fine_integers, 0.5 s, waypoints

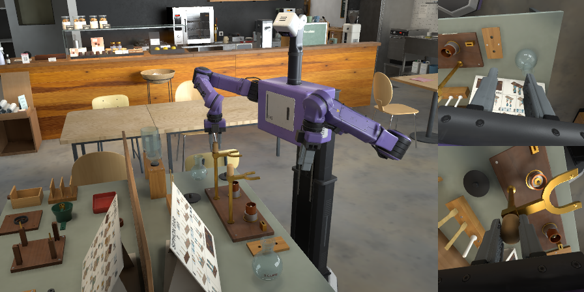R 397 -120 290, 0 0 -100, -89 45 0, 26. L 363 418 389, 13 -7 -99, 48 88 0, 40. Base. Camera 1216 1296 917, -48 -80 -36, -86 52 -2
39719,-11999,29044,16495,-26726,32,2638,36270,41799,38880,7398,29036,-505,3967,0,0,0

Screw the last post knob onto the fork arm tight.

39692,-11801,29109,14081,-27993,-131,43,36265,41915,38789,7396,29032,-513,3967,-2,1,4
